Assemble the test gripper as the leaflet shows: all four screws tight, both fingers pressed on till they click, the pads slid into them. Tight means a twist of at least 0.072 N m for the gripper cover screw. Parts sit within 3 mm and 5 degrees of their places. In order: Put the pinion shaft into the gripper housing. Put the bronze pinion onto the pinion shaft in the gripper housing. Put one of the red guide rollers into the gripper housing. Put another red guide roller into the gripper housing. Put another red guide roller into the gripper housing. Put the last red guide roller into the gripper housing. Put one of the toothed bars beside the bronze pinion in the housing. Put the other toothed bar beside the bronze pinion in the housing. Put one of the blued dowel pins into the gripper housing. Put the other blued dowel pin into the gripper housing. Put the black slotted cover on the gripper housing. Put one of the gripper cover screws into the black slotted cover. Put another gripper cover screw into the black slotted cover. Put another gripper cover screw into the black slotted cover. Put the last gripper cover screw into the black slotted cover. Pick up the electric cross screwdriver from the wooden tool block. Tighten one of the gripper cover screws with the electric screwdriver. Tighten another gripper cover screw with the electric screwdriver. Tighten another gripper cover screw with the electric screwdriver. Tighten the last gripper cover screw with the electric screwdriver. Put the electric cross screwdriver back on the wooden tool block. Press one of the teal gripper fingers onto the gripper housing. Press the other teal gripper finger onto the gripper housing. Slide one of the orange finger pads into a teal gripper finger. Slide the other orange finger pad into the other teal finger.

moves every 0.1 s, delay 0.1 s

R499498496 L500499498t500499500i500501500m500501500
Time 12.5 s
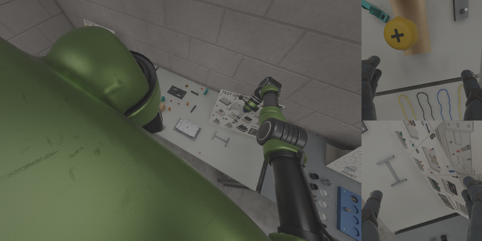C565 R602677341500600500575500566126t500425646i512574647m488574647e582595276 L420693406500600500425500434126t500575645i512426647m488426647e458636334

L500497498502500498500t500491500i500509500m500509500
L499494498505501495500t500488500i500512500m500512500
L499490497509501490500t500489500i500511500m500511500
L498487496512502486500t500489500i500511500m500511500
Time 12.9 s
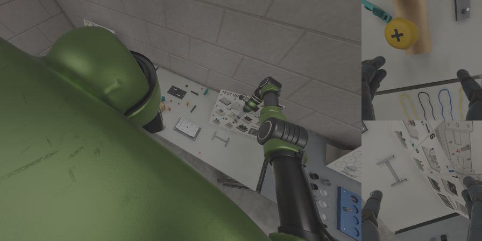C565 R602677341500600500575500566126t500425646i512574647m488574647e582595277 L420692406506600505424507435110t500564646i512437647m488437647e457637331

L498484496513502484500t500489500i500511500m500511500
L498484496514502483500t500489500i500511500m500511500
L498483496514502483500t500489500i500511500m500511500
L498484495514503482500t500489500i500511500m500511500
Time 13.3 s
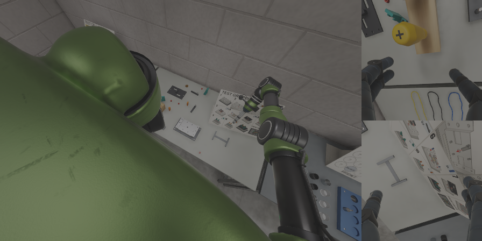C565 R602677341500600500575500566126t500425646i512574647m488574647e582594277 L420687405526594521427533440085t500551646i512450647m488450647e453640326

L498484494514503482500t500489500i500511500m500511500
L498485494514503482500t500489500i500511500m500511500
L498484491513504482500t500489500i500512500m500512500
L498483489513505483500t500488500i500512500m500512500
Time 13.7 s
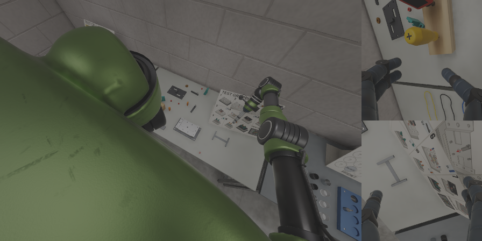C565 R602677341500600500575500566126t500425646i512574647m488574647e582594277 L420681404546582534435557450059t500538646i512463647m488463647e449642320

L498482483512507483500t500488500i500512500m500512500
L499485477511509484500t500487500i500513500m500513500
L499492469508512486500t500487500i500513500m500513500
L499501464506515488500t500493500i500506500m500506500
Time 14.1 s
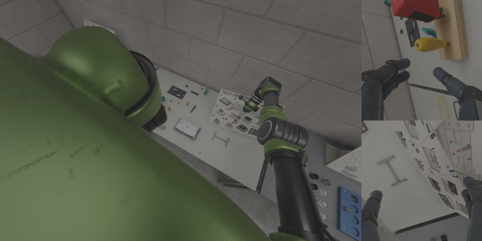C565 R602677341500600500575500566126t500425646i512574647m488574647e582594277 L420676397565566538444575465029t500523646i512477647m488477647e446643315

L499510461503517494500t500491497i500507498m500507498
L500518462499517501500t500496500i500505500m500505500
L501520466496515508500t500493497i500506498m500506498
L502519474494512514500t500487495i500510497m500510497
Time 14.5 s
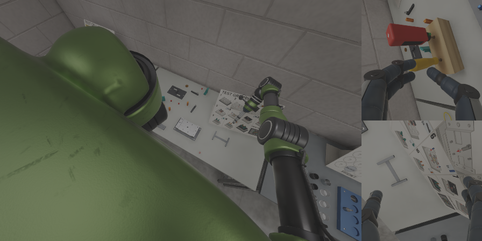C565 R602677341500600500575500566126t500425646i512574647m488574647e582594277 L420680385573563526441577477016t500517645i512483646m488483646e446645311

L502517480494510518500t500498499i500502499m500502499
L502515484494508520500t500495499i500504499m500504499
L502514485494507521500t500504502i500498501m500498501
L502515487495507521500t500506503i500497502m500497502
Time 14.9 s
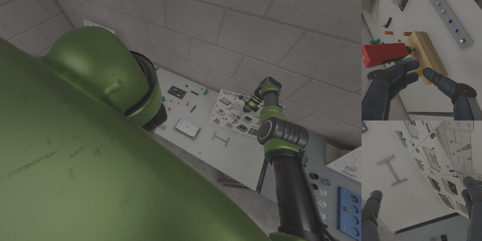C565 R602677341500600500575500566126t500425646i512574647m488574647e582594277 L421687378560579513424561480004t500510643i512489645m488489645e451648307

L502516488495507521500
L502518489496507521500
L502520489496507521500
R499499497 L502523489497507521500
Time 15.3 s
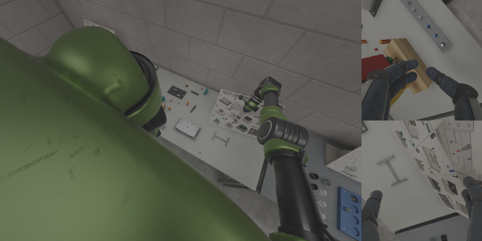C565 R602677341500600500575500566126t500425646i512574647m488574647e582594277 L421694374535594503408535485013t500516646i512486646m488486646e461651301

L503530489497508520500
Re499502499 L503539489498509520500
L502543491499509516500
L501541493500507512500
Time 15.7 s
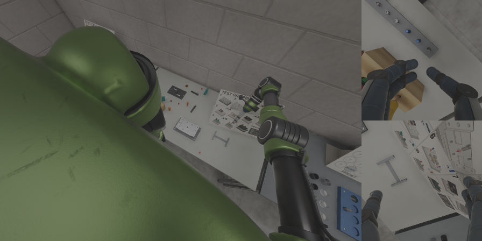C565 R602677341500600500575500566126t500425646i512574647m488574647e582595277 L421707370512599497401512494013t500516646i512486647m488486647e467653294

L500530496500505507500
hold
L500505499
hold
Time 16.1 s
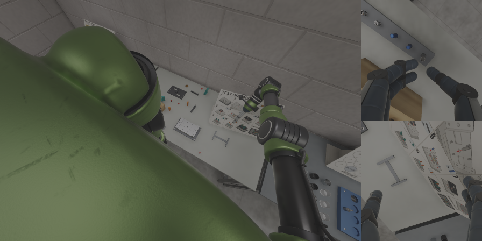C565 R602677341500600500575500566126t500425646i512574647m488574647e582594277 L421715370506600496400506499013t500516646i512486647m488486647e468654292

hold
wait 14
L500498498
hold
hold
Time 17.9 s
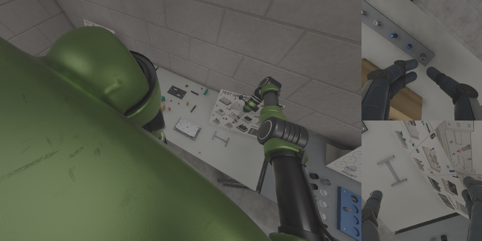C565 R602677341500600500575500566126t500425646i512574647m488574647e582594277 L421715370506600497400506499013t500516646i512486647m488486647e468654292

L500499498
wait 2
L500505497
L500510496
L500514495
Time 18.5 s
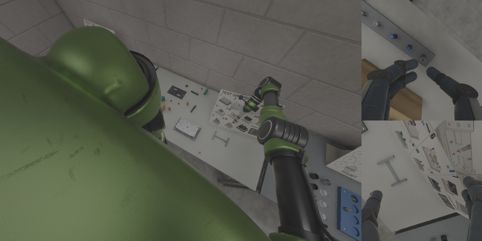C565 R602677341500600500575500566126t500425646i512574647m488574647e582594277 L421717369506600496400506499013t500516646i512486647m488486647e468654291

L499514496
L499514497
L500513498
L500508498
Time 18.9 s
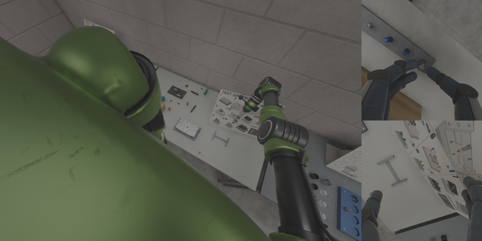C565 R602677341500600500575500566126t500425646i512574647m488574647e582594277 L421722368506600496400506499013t500516646i512486647m488486647e468654291

hold
hold
hold
Lt500495500i500505500m500505500
hold
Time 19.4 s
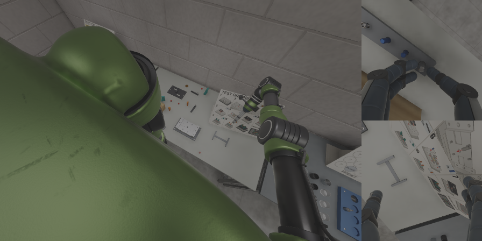C565 R602677341500600500575500566126t500425646i512574647m488574647e582594277 L421723368506600497400506499012t500516646i512486647m488486647e468654291

Lt500495500i500505500m500505500
Lt500495500i500505500m500505500
Lt500499500i500505500m500505500
Li500500499m500505500
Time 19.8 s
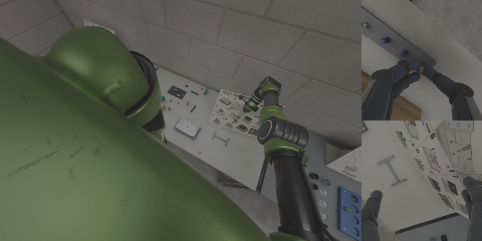C565 R602677341500600500575500566126t500425646i512574647m488574647e582594277 L421723368506600497400506499003t500511646i512490647m488491647e468654291

Lt500496498i500503498m500501499
Lt500493497i500504498m500502498
Li500505498
Li500506498
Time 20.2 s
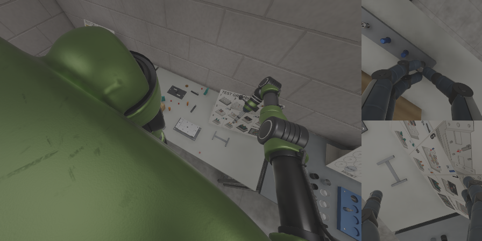C565 R602677341500600500575500566126t500425646i512574647m488574647e582594277 L421723368506600497400506499000t500509645i512490647m488495645e468654291

hold
Lt500496499
hold
hold
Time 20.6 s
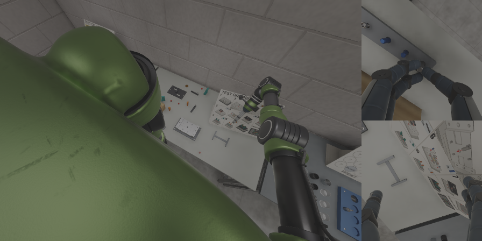C565 R602677341500600500575500566126t500425646i512574647m488574647e582594277 L421723368506600497400506499000t500509645i512490647m488496645e468654291

Rt500508500i500492500m500492500 L500495499
Rt500512500i500488500m500488500 L500491499
Rt500511500i500489500m500489500 L500491499
Rt500510499i500490499m500490499
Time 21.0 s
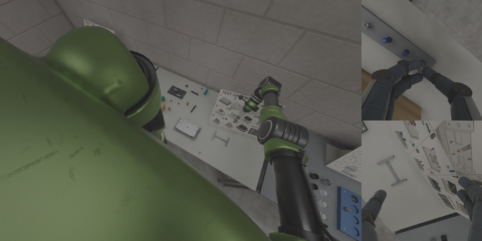C565 R602677341500600500575500566113t500434646i512564647m488564647e582594277 L421721368506600497400506499000t500509645i512490647m488496645e469654291

Rt500511500i500489500m500489500
Rt500511500i500489500m500489500
Rt500512500i500488500m500488500
Rt500511500i500489500m500489500
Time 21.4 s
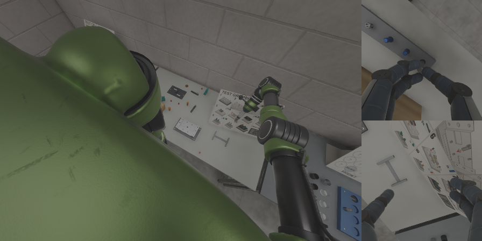C565 R602677341500600500575500566085t500448646i512550647m488550647e582594277 L421721368506600497400506499000t500509645i512490647m488496645e469654291

Rt500511500i500489500m500489500
Rt500511500i500488500m500488500
Rt500511500i500488500m500488500
Rt500512500i500488500m500488500
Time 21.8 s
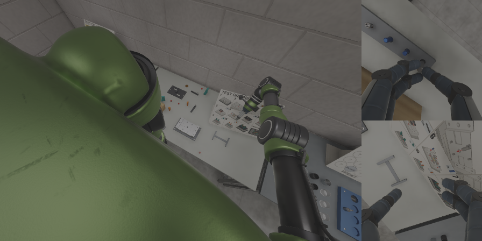C565 R602677341500600500575500566058t500461646i512537647m488537647e582594277 L421721368506600497400506499000t500509645i512490647m488496645e469654291

Rt500512500i500488500m500488500
Rt500502500i500499500m500499500
Rt500509498i500493499m500493499
Rt500505500i500495500m500495500
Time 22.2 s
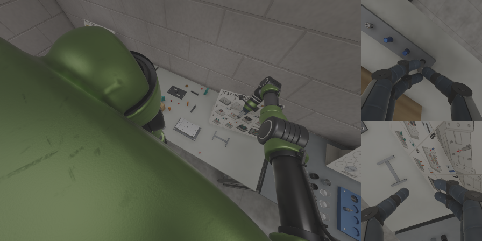C565 R602677341500600500575500566041t500470646i512529647m488529647e582594277 L421721368506600497400506499000t500509645i512490647m488496645e469654291

Rt500509498i500493499m500493499
Rt500516495i500487497m500487497
R500499497501500499500t500503499i500497499m500497499 L501492499i500508497
Rt500496502i500502501m500502501 L502479499500502500500
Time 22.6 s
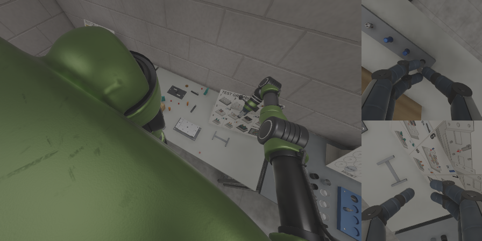C565 R602677341500600500575500566019t500483643i512519645m488519645e582594277 L421721368506600497400506499000t500509645i512490647m488496645e469654291

R500499497 L503475499
L502482499
Ri500501500m500501500 L501492499
hold
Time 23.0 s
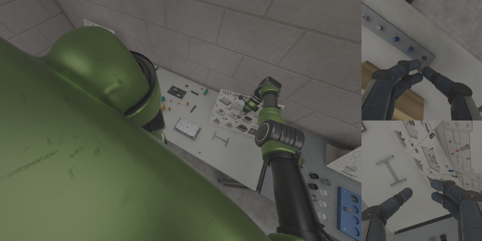C565 R602677341501600500575499566029t500476646i512523647m488523647e581597276 L422714368506600496400506500000t500509645i512490647m488496645e469654290

hold
hold
hold
L502485499501502500500
L503473499501503500500
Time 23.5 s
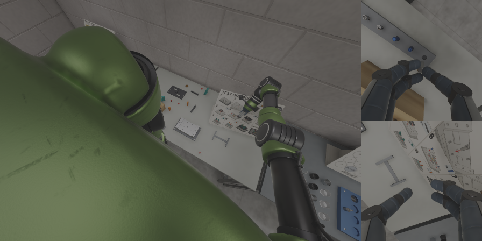C565 R602677341501600500575499566030t500476646i512523646m488523646e581597276 L422714368506600496400506500000t500509645i512490647m488496645e469654290

L503474499
L502486499
hold
R499499498
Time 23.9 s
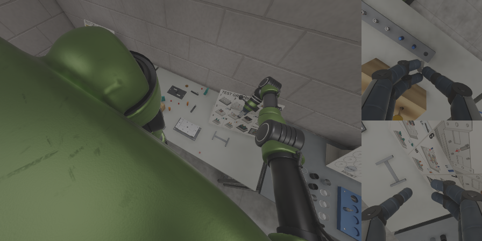C565 R602677341501600500575499566030t500476646i512523646m488523646e581597276 L423707369506600497400506503000t500509645i512490647m488496645e469654290

hold
hold
hold
R502510489499502499500 L503486499500501500500
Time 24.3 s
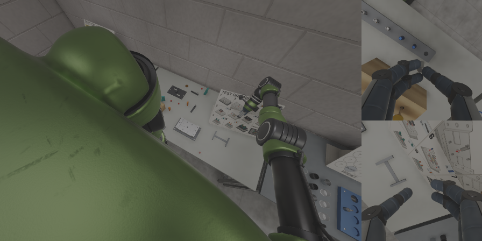C565 R602677342501600500575499566030t500476646i512523646m488523646e581596277 L423707369506600497400506503000t500509645i512490647m488496645e469654289

R504523480497503498500 L508472500500503500500
R507538469496505497500 L520460502500505499500
R511544462495507495500 L533456504500507499500
R519546457496510492500 L545459504500509499500
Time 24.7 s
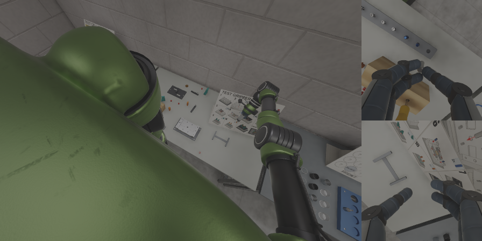C565 R604686335503600497578500563030t500476646i512523646m488523646e581606271 L427697369506600497400506507000t500509645i512490647m488496645e470654289

R527543457497512489500 L553465503500510499500
R533537456497514486500 L558472500500510498500
R537529455498515484500 L561478497500510498500
R536520454498515483500 L562483492500511498500
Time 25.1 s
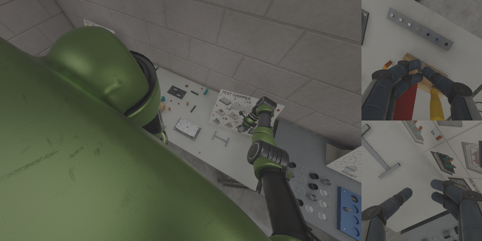C565 R614701320516598490586491550030t500476646i512523646m488523646e580622259 L446685371506600496402507519000t500509645i512490647m488496645e472654288

R535513455499516482500 L563486487500512498500
R532505457500516482500 L562489481500512497500
R529499459501516482500 L560492475500512497500
R526493461501516482500 L557495469499512496500
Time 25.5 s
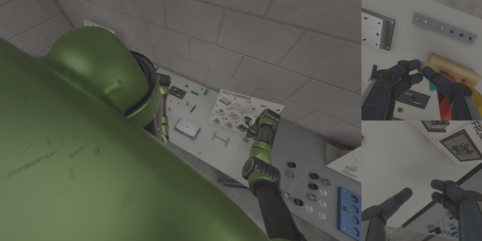C565 R627705305534593485590473533030t500476646i512523646m488523646e577635245 L468680366507600496406508533000t500509645i512490647m488496645e473655282

R522489462502516482500 L553497463498512495500
R519485463502515482500 L548499456497512494500
R516481464503515482500 L543501451497513493500
R512476465504515482500 L537503446496513492500
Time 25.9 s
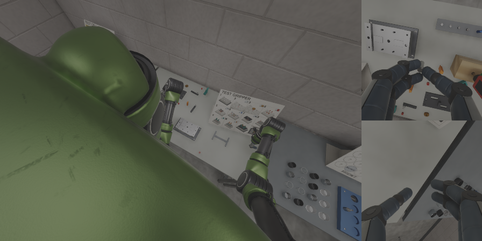C565 R635701291550584479587453515030t500476646i512523646m488523646e572643234 L486679353511599492412513546000t500509645i512490647m488496645e470654272

R510473466505515483500 L532505443496512493500
R506470466505515483500 L526508440497511495500
R503468467506515483500 L521510438499511498500
R500466467506515483500 L517514437501511499500
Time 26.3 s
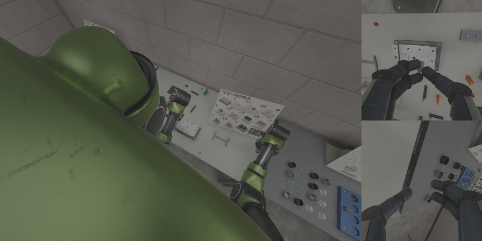C565 R639691280562574473576435496030t500476646i512523646m488523646e565649224 L498681333516598487421520558000t500509645i512490647m488496645e459651259

R499464467507515483500 L512517437502511501500
R500467464506516485500 L507523440502510501500
R502472461505518487500 L504528447502509501500
R507483456502520491500 L501530461502507501500
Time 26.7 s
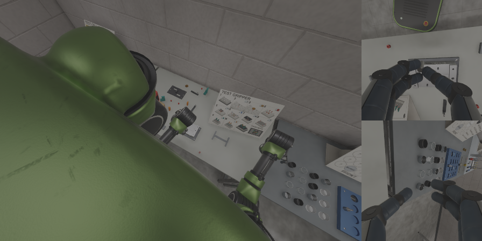C565 R639679268569564466560423477030t500476646i512523646m488523646e560652215 L502688312512598488429517568000t500509645i512490647m488496645e438644257

R513494451500521493500 L500529475502505502500
R516501447498522496500 L499520488
R517503446498523497500 L500510495
R516502446498523498500
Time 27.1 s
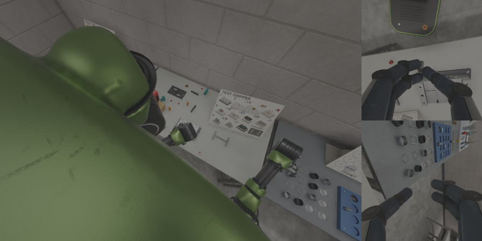C565 R644676250563559449545419463030t500476646i512523646m488523646e560653211 L503697304510599489433514573000t500509645i512490647m488496645e431642261

R514503445497523498500
R513503444497523498500
R513503444498524499500
R513502443499524499500 L499500499
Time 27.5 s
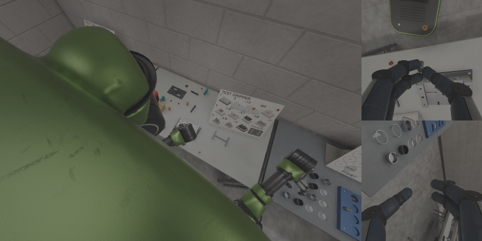C565 R649678230547556432532417454030t500476646i512523646m488523646e562653209 L503697304510599489433515573000t500509645i512490647m488496645e430642261

R512502443500524500500
R511503442500523500500
R510503442500523500500
R509503442502523500500 Lt500497499
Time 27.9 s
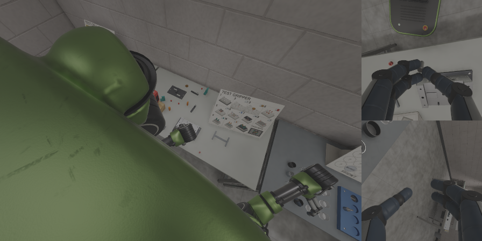C565 R652679212528556422519417448030t500476646i512523646m488523646e565652208 L503697304510599489433515573000t500509645i512490647m488496645e430642261

R508502443504523500500
R507502444505522500500
R506502446506521500500
R505502448509520499500
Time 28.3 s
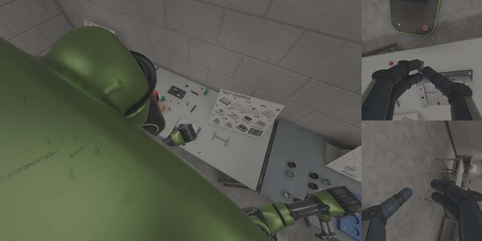C565 R655680189502559420501420441030t500476646i512523646m488523646e573651203 L502697304510599489433515573000t500509646i512490647m488496645e430642261

R504502451512519499500
R502501453515518497500
R501501456516516497500
R501501460517515495500
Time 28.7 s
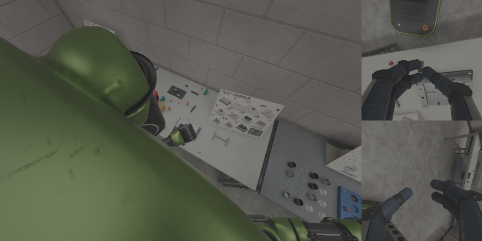C565 R656681172485571431485430431030t500476646i512523646m488523646e578649197 L502697304510599489433515573000t500509646i512490647m488496645e430642261

R500501463518513494500
R499501467519512493500
R499500469519511492500
R498500471519511492500
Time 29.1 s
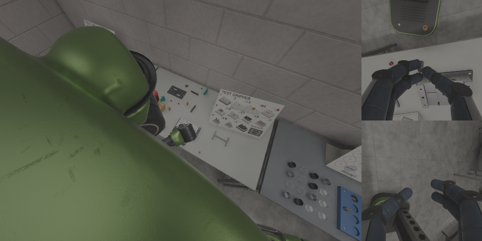C565 R656682161481584449470446422030t500476646i512523646m488523646e580648191 L502697304510599489433515573000t500509646i512490647m488496645e430642262

R498501472519510491500
R497502472519510490500
R497503471518511490500
R497504468517512489500
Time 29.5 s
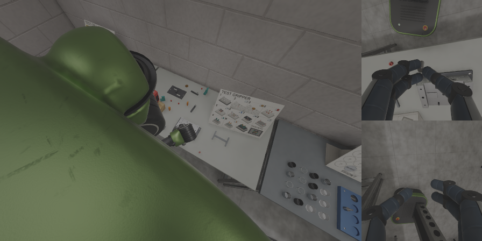C565 R656684150486596476453472416030t500476646i512523646m488523646e579647182 L502697304510599489433515573000t500509646i512490647m488496645e430642262

R496505467516512489500
R496506471513511490500
R496506479511508492500
R497505489506505495500
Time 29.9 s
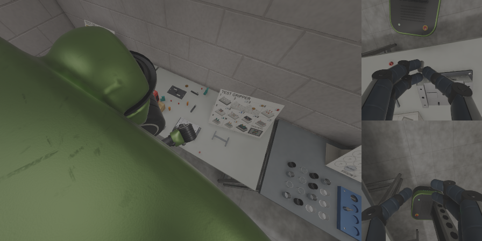C565 R656685141496600494440493420030t500476646i512523646m488523646e578647177 L502697304510599489433514573000t500509646i512490647m488496645e430642262

hold
R499500500
R499499500500500500500
hold
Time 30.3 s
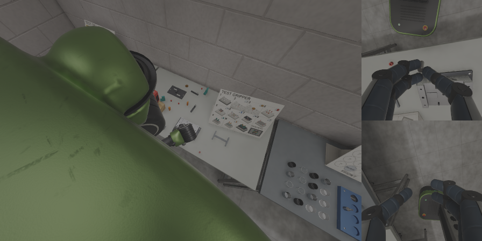C565 R655687138500600500437500422030t500476646i512523646m488523646e577647175 L502697304510599489433514573000t500509646i512490647m488496645e430642262

R499499500
hold
hold
L499501502
R498498502
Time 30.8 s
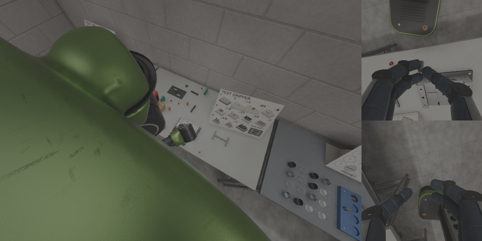C565 R655687138500600500437500422030t500476646i512523646m488523646e577647175 L502697304510599489433514573000t500509646i512490647m488496645e430642262

hold
hold
hold
hold
B507500506
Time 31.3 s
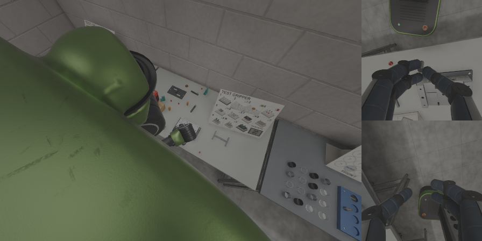C565 R655687138500600500437500422030t500476646i512523646m488523646e576647175 L502697304510599489433514573000t500509646i512490647m488496645e431642262

B518499516
B531499527
B542499536
B551499543
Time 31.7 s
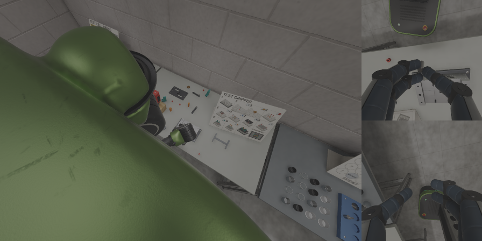C565 R656686139500600500437501422030t500476646i512523646m488523646e579647177 L504697305510599490433514573000t500509646i512490647m488496645e433642264

L502501504 B556499548
B558499550
B557500549
B552500545
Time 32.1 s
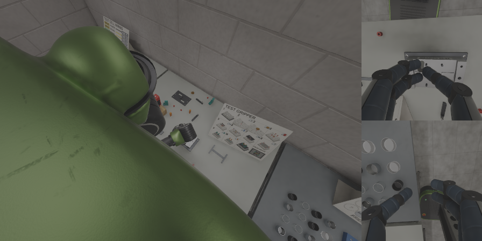C565 R655687138499600500437499422030t500476646i512523646m488523646e578647179 L502697304509599489433514573000t500509646i512490647m488496645e431642262

B544500539
B534499531
B523499520
B510499509
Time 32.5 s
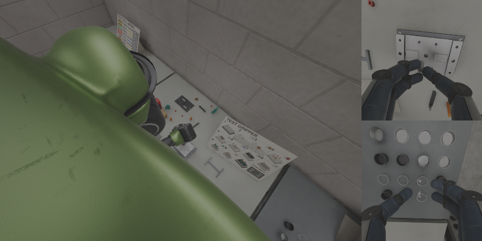C565 R654687137499600499437499422030t500476646i512523646m488523646e576647175 L501697303509599489433515573000t500509646i512490647m488496645e429642260

hold
hold
hold
hold
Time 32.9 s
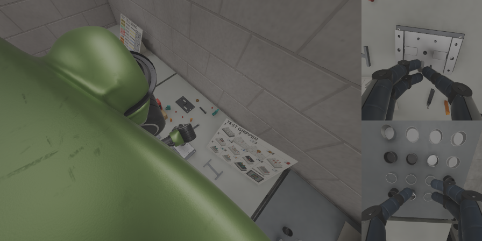C565 R655687138500600500437500422030t500476646i512523646m488523646e576647175 L502697304510599489433514573000t500509646i512490647m488496645e430642262

R502500503
hold
hold
hold
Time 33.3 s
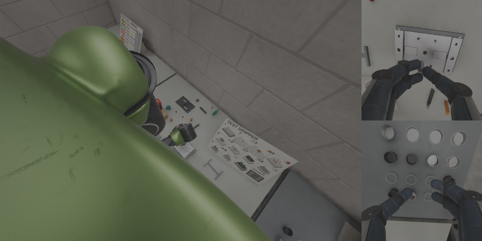C565 R655687138499600500437499422030t500476646i512523646m488523646e576647175 L502697304510599489433514573000t500509646i512490647m488496645e430642261

hold
L499514499502500502500
L501529499503500504500
L503538498504501505500
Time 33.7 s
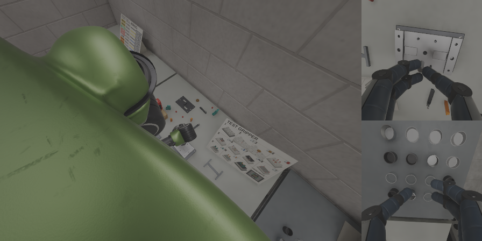C565 R655687138500600500437500422030t500476646i512523646m488523646e577647175 L503698304509599490433514573000t500509646i512490647m488496645e431642262

L503537498504501505500
L501525499
hold
L499503500
